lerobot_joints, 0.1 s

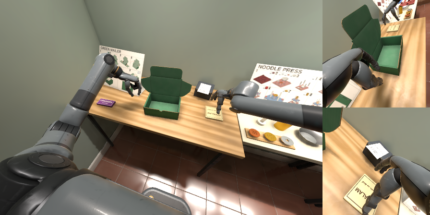R joints 85 63 -101 99 58 -35 65, 679 -152 879, 1 7 -100, 98 21 3, 96, tips 17 -19 119, 28 94 125, 6 98 124, -18 102 120. L joints 24 50 4 98 83 -93 -19, 559 329 936, -18 -17 -97, -71 70 1, 10, tips 17 -28 124, 25 -65 125, 6 -44 75, -13 -40 66. Torso joints 598. Head 18 47. Camera 126 25 1353, 65 21 -73, 31 -95 0
{"right_j1.pos": 84.8, "right_j2.pos": 62.6, "right_j3.pos": -100.7, "right_j4.pos": 98.7, "right_j5.pos": 58.2, "right_j6.pos": -34.7, "right_j7.pos": 65.2, "right_grip.pos": 100, "right_thumb_x.pos": 16.8, "right_thumb_y.pos": -18.8, "right_thumb_z.pos": 118.9, "right_index_x.pos": 27.8, "right_index_y.pos": 93.6, "right_index_z.pos": 125.3, "right_middle_x.pos": 5.6, "right_middle_y.pos": 97.7, "right_middle_z.pos": 124.0, "right_ring_x.pos": -17.5, "right_ring_y.pos": 101.7, "right_ring_z.pos": 120.1, "left_j1.pos": 23.9, "left_j2.pos": 50.1, "left_j3.pos": 3.7, "left_j4.pos": 97.6, "left_j5.pos": 83.0, "left_j6.pos": -93.1, "left_j7.pos": -19.2, "left_grip.pos": 11, "left_thumb_x.pos": 16.6, "left_thumb_y.pos": -27.6, "left_thumb_z.pos": 124.1, "left_index_x.pos": 25.1, "left_index_y.pos": -64.8, "left_index_z.pos": 124.9, "left_middle_x.pos": 5.6, "left_middle_y.pos": -43.9, "left_middle_z.pos": 75.0, "left_ring_x.pos": -13.1, "left_ring_y.pos": -40.2, "left_ring_z.pos": 66.4, "t1.pos": 598.3, "pan.pos": 17.9, "tilt.pos": 47.0}

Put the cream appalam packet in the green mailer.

{"right_j1.pos": 83.9, "right_j2.pos": 62.8, "right_j3.pos": -100.6, "right_j4.pos": 99.4, "right_j5.pos": 56.3, "right_j6.pos": -34.8, "right_j7.pos": 66.9, "right_grip.pos": 100, "right_thumb_x.pos": 16.8, "right_thumb_y.pos": -31.3, "right_thumb_z.pos": 110.7, "right_index_x.pos": 30.9, "right_index_y.pos": 119.6, "right_index_z.pos": 114.1, "right_middle_x.pos": 5.6, "right_middle_y.pos": 120.1, "right_middle_z.pos": 114.8, "right_ring_x.pos": -19.6, "right_ring_y.pos": 123.5, "right_ring_z.pos": 110.0, "left_j1.pos": 23.9, "left_j2.pos": 50.1, "left_j3.pos": 3.7, "left_j4.pos": 97.6, "left_j5.pos": 83.0, "left_j6.pos": -93.1, "left_j7.pos": -19.2, "left_grip.pos": 11, "left_thumb_x.pos": 16.8, "left_thumb_y.pos": -27.7, "left_thumb_z.pos": 124.1, "left_index_x.pos": 25.1, "left_index_y.pos": -65.0, "left_index_z.pos": 124.9, "left_middle_x.pos": 5.6, "left_middle_y.pos": -43.9, "left_middle_z.pos": 75.1, "left_ring_x.pos": -13.2, "left_ring_y.pos": -40.2, "left_ring_z.pos": 66.5, "t1.pos": 598.3, "pan.pos": 17.8, "tilt.pos": 47.0}
